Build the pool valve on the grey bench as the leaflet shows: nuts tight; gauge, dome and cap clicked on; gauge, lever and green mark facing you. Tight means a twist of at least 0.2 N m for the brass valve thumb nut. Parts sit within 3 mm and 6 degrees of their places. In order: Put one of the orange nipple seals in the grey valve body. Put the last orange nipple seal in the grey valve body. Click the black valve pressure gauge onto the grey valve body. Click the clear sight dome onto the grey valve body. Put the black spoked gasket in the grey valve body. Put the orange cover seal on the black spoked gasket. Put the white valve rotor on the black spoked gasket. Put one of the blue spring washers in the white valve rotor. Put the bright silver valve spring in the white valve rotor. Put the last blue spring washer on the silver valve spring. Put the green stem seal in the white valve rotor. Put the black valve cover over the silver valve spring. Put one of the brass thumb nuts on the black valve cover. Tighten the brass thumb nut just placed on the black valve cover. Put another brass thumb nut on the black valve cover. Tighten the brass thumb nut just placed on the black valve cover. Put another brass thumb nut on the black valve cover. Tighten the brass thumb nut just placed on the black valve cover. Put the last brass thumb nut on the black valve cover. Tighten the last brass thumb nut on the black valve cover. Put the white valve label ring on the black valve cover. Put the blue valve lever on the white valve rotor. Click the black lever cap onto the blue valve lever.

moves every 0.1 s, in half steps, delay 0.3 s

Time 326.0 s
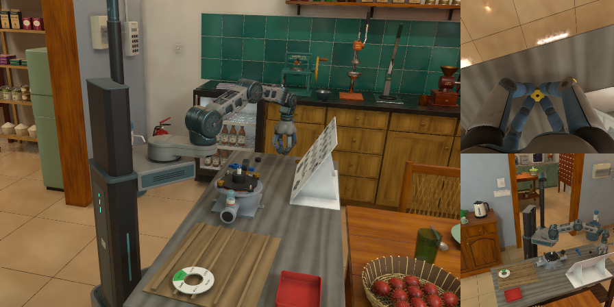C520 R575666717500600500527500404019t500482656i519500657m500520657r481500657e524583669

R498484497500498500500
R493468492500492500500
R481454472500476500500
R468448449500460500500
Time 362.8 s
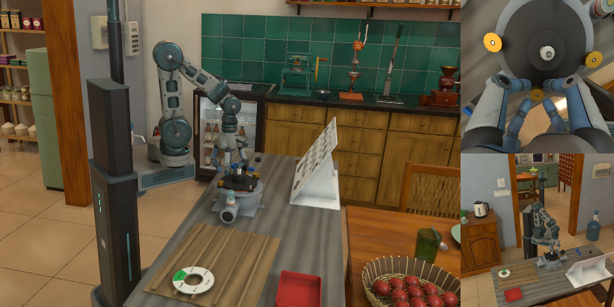C520 R504650610500600500400500502039t500471657i529500657m500529658r471500657e449541595

Rt500511500i488500500m500488499r511500500
hold
Rt500508500i492500500m500492500r508500500
R500500500500510500500t500505498i491500496m500490496r509500496
R500500500500550500500t500514492i478500487m500478488r521500488
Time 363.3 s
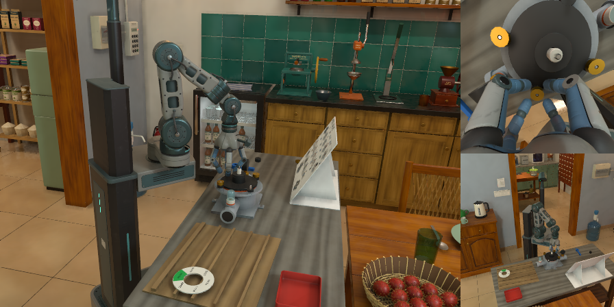C520 R504650610500600500400500496039t500471657i529500657m500529658r471500657e449541595

R500500500500594500500t500516490i474500484m500475484r524500485
R500498500500616500500t500517490i473500483m500474484r525500485
R500498500500620500500t500518489i471500481m500471481r528500482
R500498500500620500500t500520488i468500478m500468479r531500480
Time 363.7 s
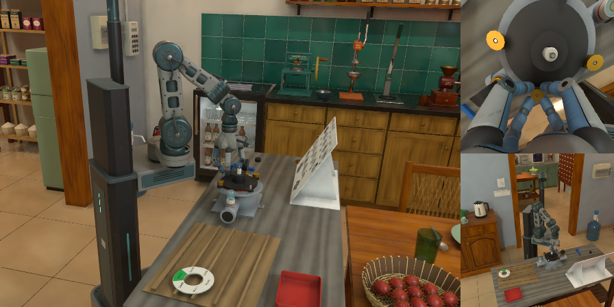C520 R504650610500600500401500512020t500480657i520500657m500519657r481500657e449541595

R500496500500620500500t500521487i467500477m500467477r532500478e495502503
R500496500498620501500e494502506
R498496501498620501500e494502506
R498496501500620500500e494500506
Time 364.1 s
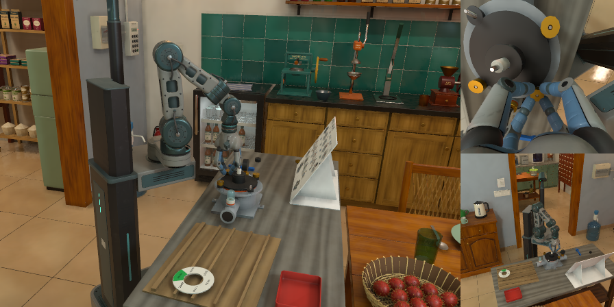C520 R504651610500600501435500576019t500481656i519500657m500518656r481500656e449541595

R498496501500620500500e495500508
R498496501500620500500e495500508
R498496501500620500500e495500508
R498496501500618500500e494502510
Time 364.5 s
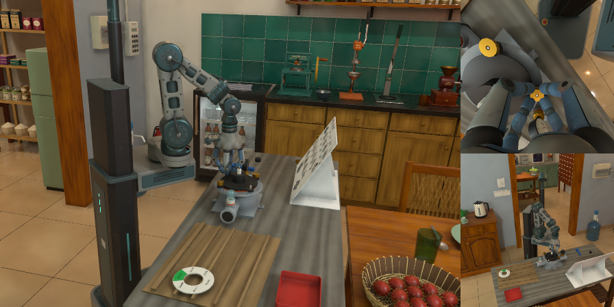C520 R504651610500600500529500596019t500481656i519500657m500518656r481500656e449541595

R498496501500618500500e494502510
R498496501500620500500e504494500
R498496501500620500500e504494500
R498496501501620502500e500498500
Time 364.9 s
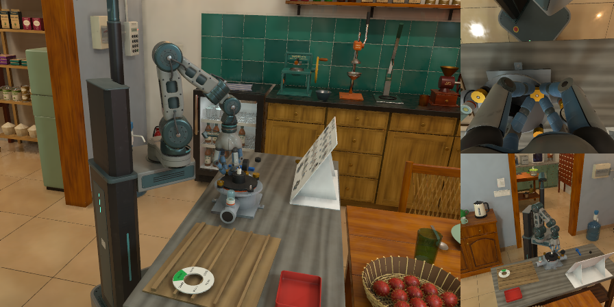C520 R504651610500600500592500539019t500481656i519500656m500518656r481500656e449541595

R498496501501620502500e496502500
R498496501500620500500e497500499
R499496503500622500500e497498499
R498496501500624500500e497500499
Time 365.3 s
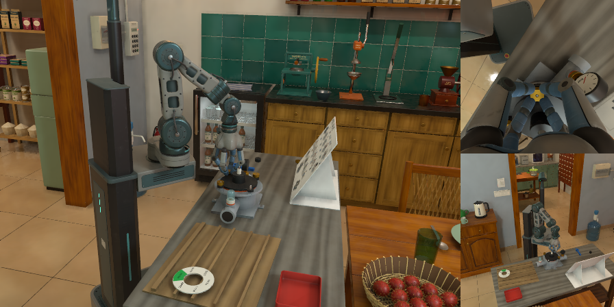C520 R504651610500600499593500464019t500481656i519500657m500518656r481500656e450541595

R499496503500616500500e497500499
R498496501500576500500e496500498
Rt500521488i465499476m500465476r532499478e496500500
Rt500520489i463499475r529499480e497500499
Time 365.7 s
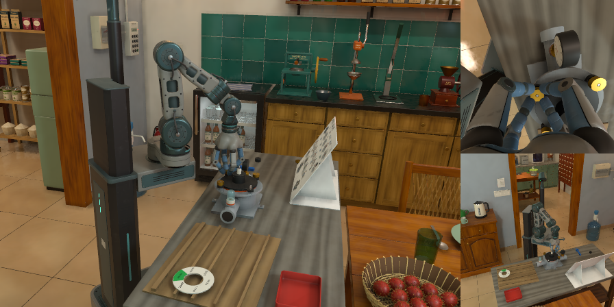C520 R504651610500600500522500403019t500481656i519500657m500519656r481500656e450541595

Re498500501
Re500500500
Re500500500
Re499500498
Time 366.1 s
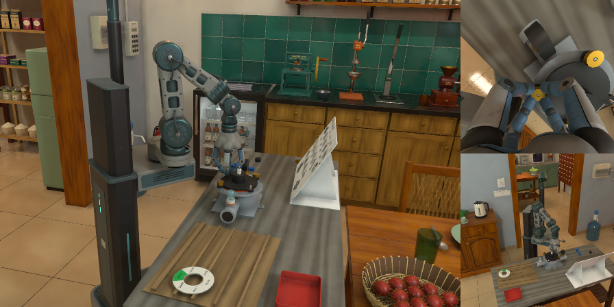C520 R504651611499600500490500401019t500481655i521500657m500519656r483500655e449541595

Ri463499474m501466476r529499480e498500501
Ri463499474m501466476r529499480e499500498
Ri463499474m502466476r529499480e497502502
Ri463499474m502466476r529499480e500500500
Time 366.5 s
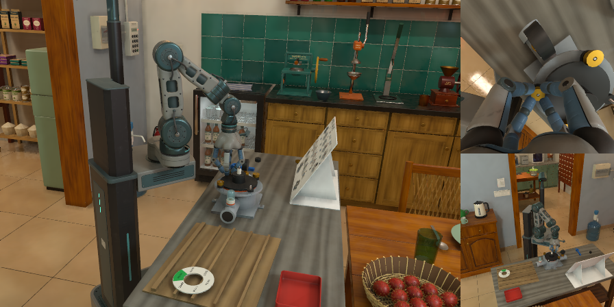C520 R504651610499600500489500401019t500481656i521500657m500519656r483500655e450541595

Ri463499474m502466476r529499480e498500501
Ri463499474m502466476r529499480e500498500
Ri463499474m502466476r529499480e499500498
Ri463499475m502466476r529499481e497500499
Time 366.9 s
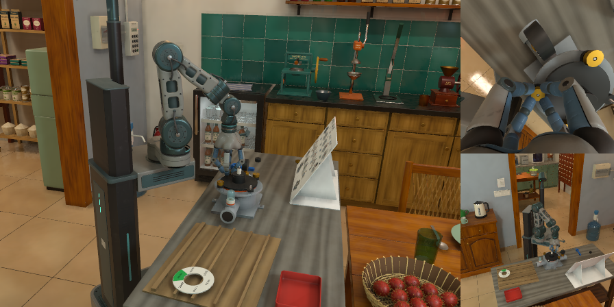C520 R504651610499600500489500401019t500481656i521500657m500519656r483500656e449541595

Ri463499474m502466476r529499481e497500499
Rt501518490i466499477m503469479r526499483e498500501
Rt501519490i465499476m503467478r527499482e499500498
Rt501520489i463499474m503466476r529499481e498500501
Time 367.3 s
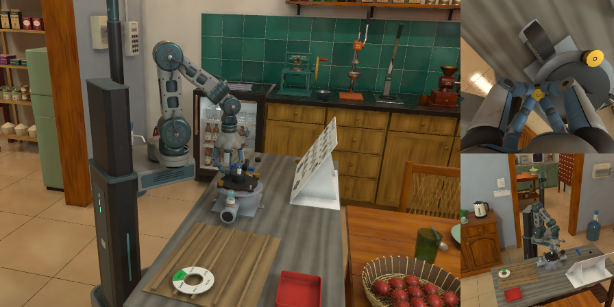C520 R504651610500600500489500401019t500481656i521500657m500519656r483500655e449541595

Rt501520489i463499474m503466476r529499481e500500500
Rt501520489i463499474m503466476r529499481e498500501
Rt501520489i463499474m503466476r529499481e499500498
Rt501520489i463499474m503466476r529499481e497500499
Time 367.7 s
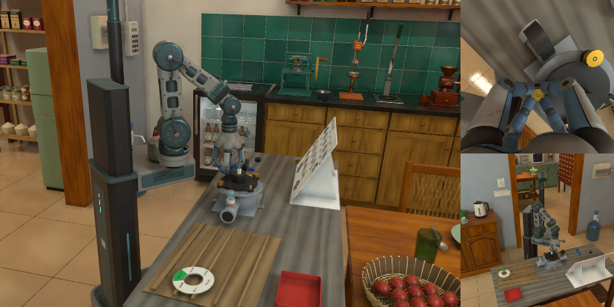C520 R504651610500600500489500401019t500480656i521500657m500519656r483500656e449541595

Rt501520489i463499474m503466476r529499481
Rt501520489i462499474m503466476r528499482
R503496501500512500500t501520489i462499474m503466476r528499482
R503496501500534500500t501520489i462499473m503466476r528499482
